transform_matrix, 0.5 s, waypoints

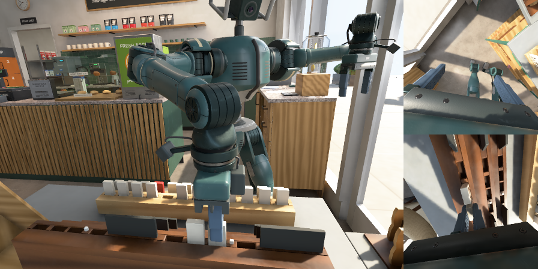R 575 -409 152, 0 0 -100, -83 55 0, 11. L 373 238 307, 0 0 -100, 0 -100 0, 110. Base. Camera 839 -545 414, -87 38 -30, 42 91 -5
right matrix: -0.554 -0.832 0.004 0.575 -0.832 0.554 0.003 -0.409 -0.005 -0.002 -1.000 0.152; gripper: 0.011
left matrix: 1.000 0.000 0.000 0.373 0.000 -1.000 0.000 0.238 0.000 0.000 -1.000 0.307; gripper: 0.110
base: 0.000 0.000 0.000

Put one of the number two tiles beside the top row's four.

right matrix: -0.561 -0.828 0.009 0.575 -0.828 0.561 -0.002 -0.409 -0.003 -0.009 -1.000 0.152; gripper: 0.026
left matrix: 1.000 0.000 0.001 0.374 0.000 -1.000 0.000 0.239 0.001 0.000 -1.000 0.306
base: -0.001 0.000 0.000
